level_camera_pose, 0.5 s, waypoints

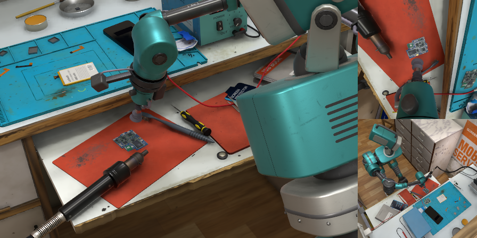R -131 701 927, -30 94 14, -53 -28 80, 40. Camera 772, -4 61 79, 100 7 0
R467675482470594514447472580040

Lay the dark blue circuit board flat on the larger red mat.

R474666479454587520453458578040
